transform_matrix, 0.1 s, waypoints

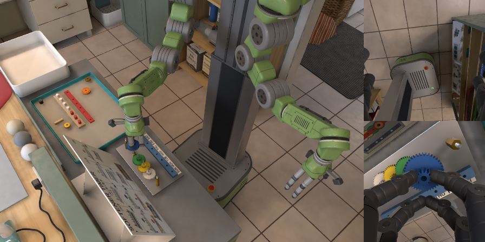R 538 -8 117, 0 0 -100, -64 -77 0, 10, tips 18 -13 146, 18 13 146, -18 6 146, -18 -4 147. L 245 556 125, 0 0 -100, 96 -29 0, 126, tips 18 74 147, 18 -74 147, -18 -74 147, -18 74 147. Base. Camera 975 592 1135, -48 -42 -77, -68 74 2
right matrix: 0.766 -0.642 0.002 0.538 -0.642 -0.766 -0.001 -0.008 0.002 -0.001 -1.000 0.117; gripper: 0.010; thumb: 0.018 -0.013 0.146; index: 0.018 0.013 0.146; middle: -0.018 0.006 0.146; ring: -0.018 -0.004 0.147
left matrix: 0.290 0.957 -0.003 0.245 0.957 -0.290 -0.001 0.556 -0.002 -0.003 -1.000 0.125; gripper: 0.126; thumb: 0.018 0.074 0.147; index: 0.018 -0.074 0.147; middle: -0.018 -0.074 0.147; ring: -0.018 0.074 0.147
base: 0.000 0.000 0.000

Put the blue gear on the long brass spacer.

right matrix: 0.766 -0.642 0.002 0.538 -0.642 -0.766 -0.001 -0.008 0.002 -0.001 -1.000 0.113; gripper: 0.000; thumb: 0.018 -0.003 0.142; index: 0.018 -0.003 0.139; middle: -0.018 -0.009 0.138; ring: -0.018 0.013 0.137
left matrix: 0.291 0.957 -0.005 0.245 0.957 -0.291 -0.006 0.555 -0.007 -0.003 -1.000 0.125
